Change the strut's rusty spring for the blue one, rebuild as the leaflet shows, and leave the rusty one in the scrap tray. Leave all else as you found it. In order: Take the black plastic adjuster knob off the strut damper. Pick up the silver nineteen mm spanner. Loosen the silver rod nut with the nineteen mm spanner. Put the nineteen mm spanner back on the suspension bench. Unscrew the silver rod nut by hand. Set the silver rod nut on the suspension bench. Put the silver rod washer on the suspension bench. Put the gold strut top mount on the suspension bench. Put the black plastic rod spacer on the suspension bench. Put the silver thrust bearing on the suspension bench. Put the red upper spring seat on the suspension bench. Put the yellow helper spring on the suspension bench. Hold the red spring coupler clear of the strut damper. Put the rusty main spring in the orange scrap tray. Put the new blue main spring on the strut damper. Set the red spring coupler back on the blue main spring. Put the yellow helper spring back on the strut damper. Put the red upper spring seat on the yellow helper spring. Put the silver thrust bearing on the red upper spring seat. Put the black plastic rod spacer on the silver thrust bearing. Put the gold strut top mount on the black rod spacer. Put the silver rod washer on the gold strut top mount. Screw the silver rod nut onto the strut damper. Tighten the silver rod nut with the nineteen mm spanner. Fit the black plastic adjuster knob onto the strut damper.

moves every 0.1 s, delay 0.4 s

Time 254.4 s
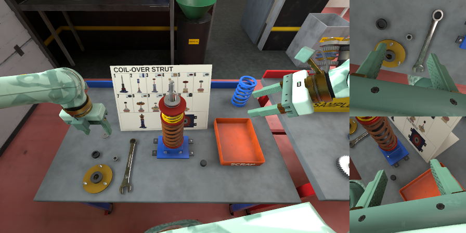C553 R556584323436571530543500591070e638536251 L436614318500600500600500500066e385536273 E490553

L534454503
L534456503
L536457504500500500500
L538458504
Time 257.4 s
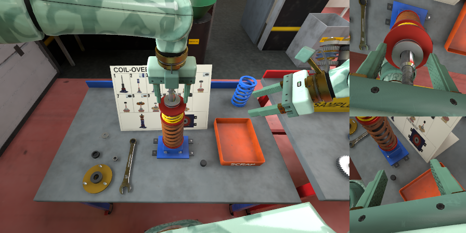C553 R556584323436571530543500591070e638536251 L498583326500600500600500500066e436515293 E490553

L500499499500500500490
L500492499500500500490
L500480499
L500465500
L499452499
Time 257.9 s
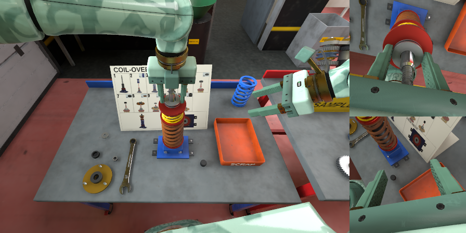C553 R556584323436571530543500591070e638536251 L498583326500600500600500500047e436515293 E490553

L498449499
L497456499
L488470499
L476486500
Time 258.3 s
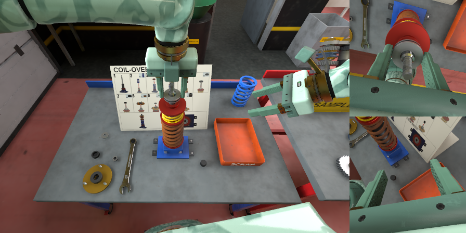C553 R556584323436571530542500591070e638536251 L498576326500600500600500500047e436510292 E490553

L465500501
L459510501
L457522500
L459532500
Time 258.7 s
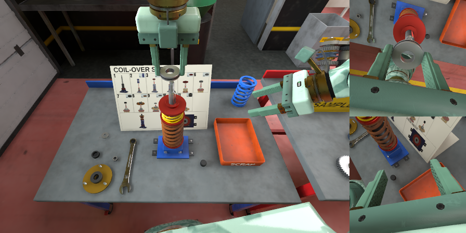C553 R556584323436571530543500591070e637536251 L496558326500600500600500500047e435501288 E490553

L462540500
L465544501
L468546501
L470547500
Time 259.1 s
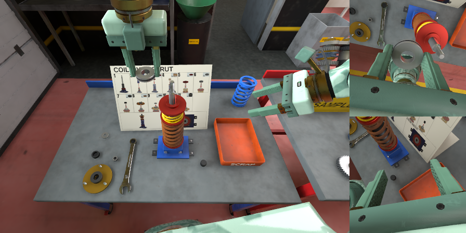C553 R556584323436571530542500591070e638536251 L480562326500600500600500500047e420503286 E490553

L471548500
L473548500
L473548500
L474549500
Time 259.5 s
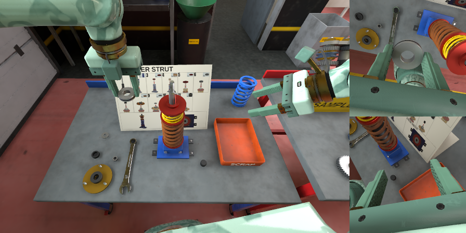C553 R556584323436571530543500591070e638536251 L465580326500600500600500500047e407515285 E490553

L474549500
L474549501
L474549501
L474549501
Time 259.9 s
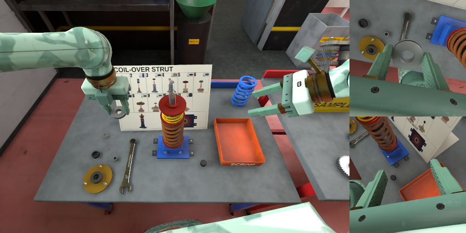C553 R556584323436571530543500591070e638536251 L453601326500600499600500500047e399528284 E490553

L474549500
L475549501
L479547501
L486543501
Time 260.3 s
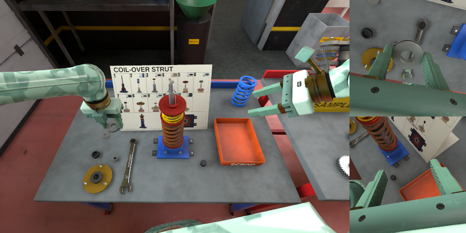C553 R556584323436571530543500591070e638536251 L442623327500600499600500500047e394542280 E490553

L492537500
L497529500
L500520501
L501514501
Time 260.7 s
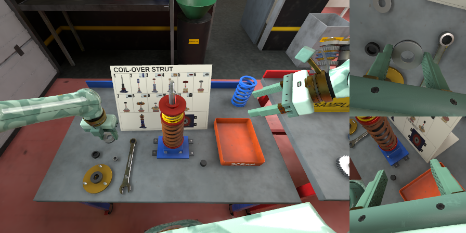C553 R556584323436571530543500591070e638536251 L431647327500600499600500500047e394557277 E490553

L501508500
hold
L500501500
hold
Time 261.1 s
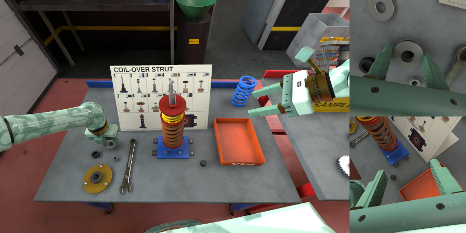C553 R556584323436571530543500591070e638536251 L430658327500600500600500500047e397564277 E490553

L500499500
hold
hold
hold
hold
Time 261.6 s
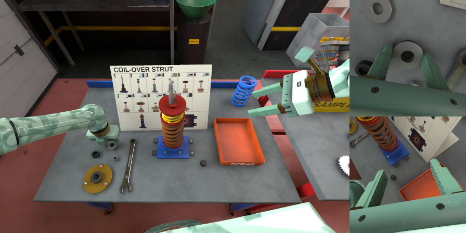C553 R556584323436571530543500591070e638536251 L430660327500600500600500500047e397564277 E490553

L500500500500500500519
hold
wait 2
L500495499
L500484499
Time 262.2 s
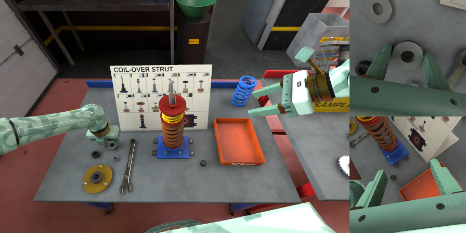C553 R556584323436571530543500591070e638536251 L430660327500600500600500500064e398564277 E490553

L502471499
L507459500
L513452499500500500492
L520449499
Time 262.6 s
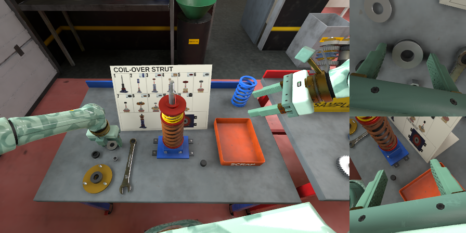C553 R556584323436571530543500591070e638536251 L430658327500600500600500500066e397564277 E490553

L524450499
L526450499
L526451499e508469511
L526451499
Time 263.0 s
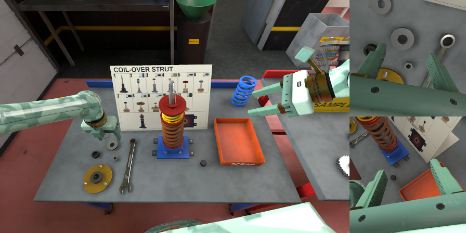C553 R556584323436571530542500591070e638536251 L435638327500600501600500500058e392552277 E490553

L526451499
L526451499
L526451499
L527451499
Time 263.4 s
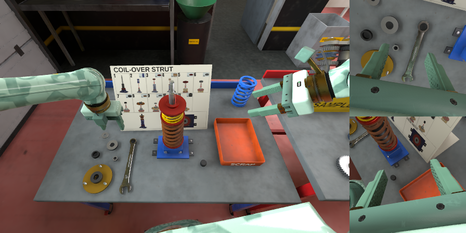C553 R556584323436571530542500591070e638536251 L444620326500600501600500500058e393543280 E490553

L528451498
L528452498
L528453499
L529454499
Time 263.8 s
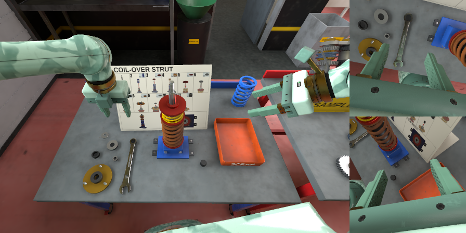C553 R556584323436571530543500591070e638536251 L455599326500600501600500500058e398530284 E490553

L532455499
L535458499
L537464498
L539472498
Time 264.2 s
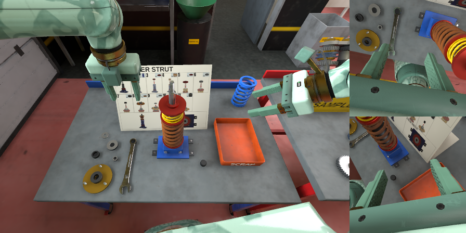C553 R556584323436571530543500591070e638536251 L467579326500600500600500500058e407517286 E490553

L540482499
L540491499
L533501499
L521514499
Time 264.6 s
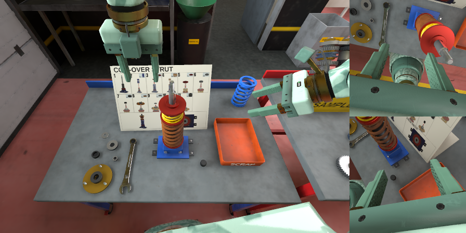C553 R556584323436571530543500591070e638536251 L484561326500600500600500500058e423504287 E490553

L509525500
L502532500
L500536500
L500537499
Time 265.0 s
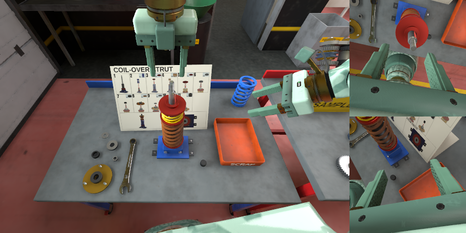C553 R556584323436571530543500591070e637536251 L497560325499600500600501500058e434502289 E490553

L500534499
L499530500
L500521500
L500510499
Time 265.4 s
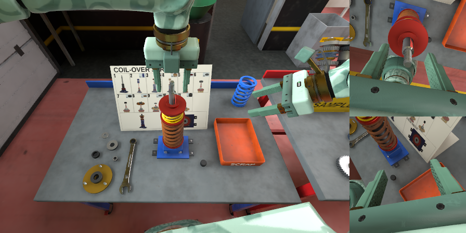C553 R556584323436571530543500591070e638536251 L499574326500600500600500500058e436509292 E490553

L500502499
hold
hold
L500499500500500500460
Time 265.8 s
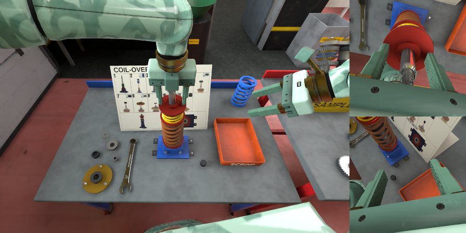C553 R556584323436571530543500591070e638536251 L499586325500600500600500500058e435517294 E490553

L500499500500500500460
L500500499500500500461
hold
L500494499
L500484499
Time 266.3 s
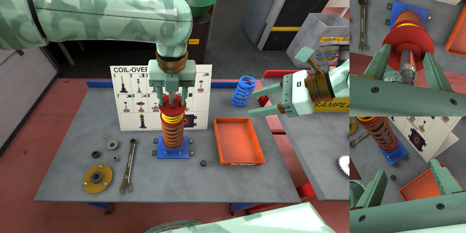C553 R556584323436571530543500591070e638536251 L498586326500600500600500500039e435517294 E490553

L500470499
L500455500
L500447499
L500447499
L498454497
